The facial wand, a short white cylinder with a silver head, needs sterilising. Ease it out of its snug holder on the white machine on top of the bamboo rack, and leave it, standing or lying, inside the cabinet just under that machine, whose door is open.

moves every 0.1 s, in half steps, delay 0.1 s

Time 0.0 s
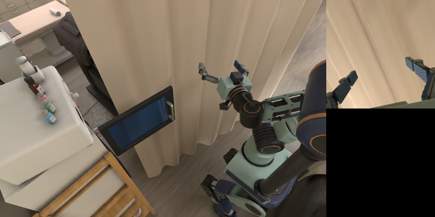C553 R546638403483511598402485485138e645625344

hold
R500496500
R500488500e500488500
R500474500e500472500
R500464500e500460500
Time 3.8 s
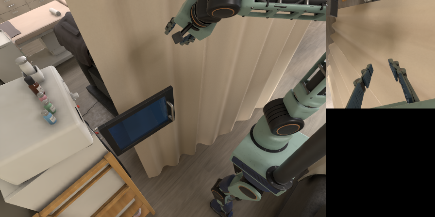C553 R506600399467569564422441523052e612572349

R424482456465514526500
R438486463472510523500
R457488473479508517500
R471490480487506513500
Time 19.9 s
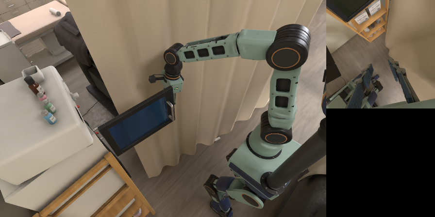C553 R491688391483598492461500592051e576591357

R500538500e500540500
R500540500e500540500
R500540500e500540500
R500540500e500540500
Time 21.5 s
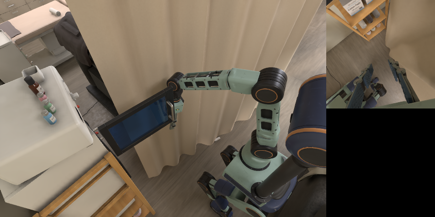C553 R491724391483598492461500592051e576627357

R500540500e500540500
R500540500e500540500
R500538500e500540500
R500542500e500540500
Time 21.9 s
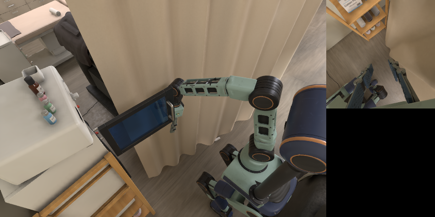C553 R491733391483598492461500592051e576636357

R500540500e502540500
R500538500e502540500
R500542500e500540500
R500542500e500540500
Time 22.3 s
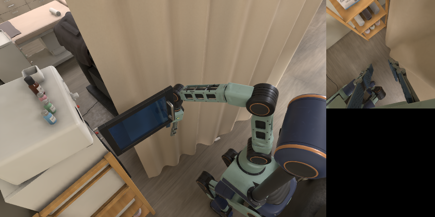C553 R491742391483598492461500592051e576645357

R500540500e500540500
R500538500e502540500
R500538500e502540500
R500540500e500540498
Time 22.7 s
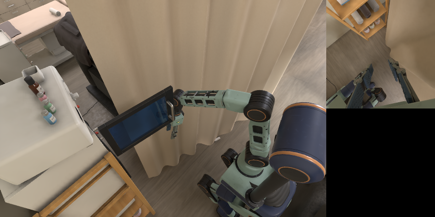C553 R491751391483598492461500592051e576654357

R500540500e500540498
R500542500e500542500
R500540500e502542500
R500536500e502542500
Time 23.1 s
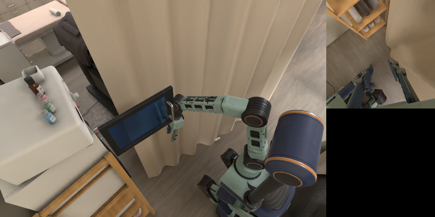C553 R491760391483598492461500592051e576663357

R500530500e504540499
R500522500e504530499
R500516500e500518500
R500510500e500508500
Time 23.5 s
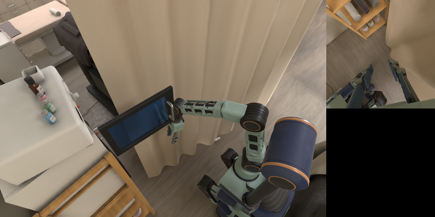C553 R491767391483598492461500592051e577672357

hold
hold
R509512502500512498500
R517526504500524498500
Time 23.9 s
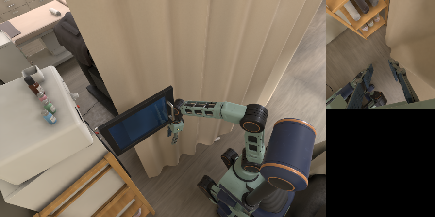C553 R491768391483598492461500592051e577673357

R526538504499534496500
R532548507499542494500
R539556508499550494500
R543560509499556494500
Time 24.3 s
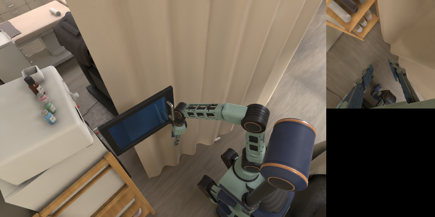C553 R496776392484599496485502599051e578672356

R543560509498556492500
R543562509498556492500
R545564510498558492500
R545562508498558492500
